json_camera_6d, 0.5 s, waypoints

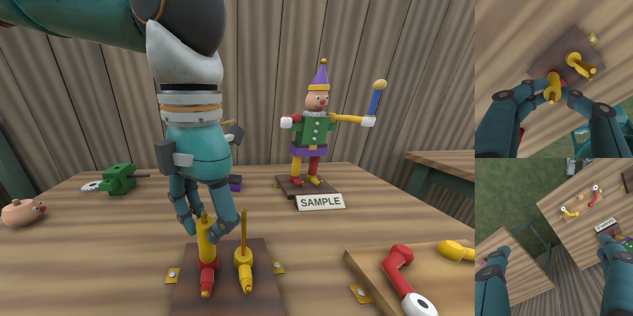R 480 -202 63, 0 93 38, -91 -16 39, 126, tips 0 -75 146, 12 74 147, -12 74 147. L -45 96 223, 0 92 40, 77 26 -59, 16, tips 0 17 145, 12 -17 146, -12 -15 146. Base. Head 25 22. Camera 1058, 0 -93 -38
{"right": {"position": [0.480, -0.202, 0.063], "rotation": [-0.423, 0.345, -0.838, -0.906, -0.159, 0.392], "gripper": 0.126, "thumb": [0.000, -0.075, 0.146], "index": [0.012, 0.074, 0.147], "middle": [-0.012, 0.074, 0.147]}, "left": {"position": [-0.045, 0.096, 0.223], "rotation": [0.643, -0.305, 0.702, 0.766, 0.258, -0.589], "gripper": 0.016, "thumb": [0.000, 0.017, 0.145], "index": [0.012, -0.017, 0.146], "middle": [-0.012, -0.015, 0.146]}, "base": [0.000, 0.000, 0.000], "head": [0.436, 0.387]}

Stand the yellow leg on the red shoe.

{"right": {"position": [0.480, -0.203, 0.063], "rotation": [-0.424, 0.344, -0.838, -0.906, -0.160, 0.392], "gripper": 0.126, "thumb": [0.000, -0.075, 0.146], "index": [0.012, 0.074, 0.147], "middle": [-0.012, 0.074, 0.147]}, "left": {"position": [-0.046, 0.096, 0.222], "rotation": [0.643, -0.299, 0.705, 0.766, 0.252, -0.592], "gripper": 0.026, "thumb": [0.000, 0.023, 0.146], "index": [0.012, -0.022, 0.146], "middle": [-0.012, -0.020, 0.146]}, "base": [0.000, 0.000, -0.001], "head": [0.434, 0.387]}
